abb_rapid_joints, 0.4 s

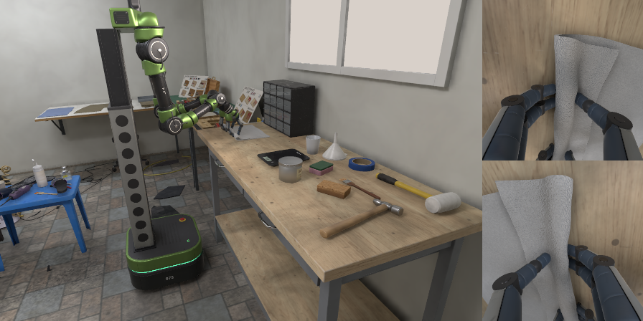R joints -25 1 109 -20 -70 -153, 517 -65 22, 8 0 -100, -100 4 -8, 20, tips 0 -27 146, 12 10 148, -12 10 149. L joints -24 1 109 -19 -70 -154, 514 69 20, 7 0 -100, 100 3 7, 23, tips 0 25 145, 12 -17 146, -12 -15 147. Torso joints 688. Base. Camera -2 -1805 547, 28 89 -36, 95 -32 -3
T_ROB_R: MoveAbsJ [-24.6,1.4,108.7,-19.7,-69.6,-153.2], vmax, fine, tool0;
T_ROB_R: g_MoveTo 19.7;
T_ROB_R: Set_thumb [0.0,-27.0,146.1];
T_ROB_R: Set_index [11.5,9.9,148.3];
T_ROB_R: Set_middle [-11.5,9.8,148.9];
T_ROB_L: MoveAbsJ [-24.1,1.0,109.0,-19.0,-69.7,-154.0], vmax, fine, tool0;
T_ROB_L: g_MoveTo 23.5;
T_ROB_L: Set_thumb [0.0,24.6,145.1];
T_ROB_L: Set_index [11.5,-16.9,146.1];
T_ROB_L: Set_middle [-11.5,-15.0,146.6];
Set_torso [688.4];
Set_base [0.0,0.0,0.0];

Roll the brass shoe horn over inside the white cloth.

T_ROB_R: MoveAbsJ [-20.7,12.3,100.1,-10.9,-86.0,-159.1], vmax, fine, tool0;
T_ROB_R: g_MoveTo 0.0;
T_ROB_R: Set_thumb [0.0,-8.8,139.7];
T_ROB_R: Set_index [11.5,-6.4,140.9];
T_ROB_R: Set_middle [-11.5,-8.1,140.6];
T_ROB_L: MoveAbsJ [-20.3,11.9,100.6,-10.7,-86.2,-159.9], vmax, fine, tool0;
T_ROB_L: g_MoveTo 8.5;
T_ROB_L: Set_thumb [0.0,2.0,135.9];
T_ROB_L: Set_index [11.5,0.2,139.8];
T_ROB_L: Set_middle [-11.5,2.3,139.1];
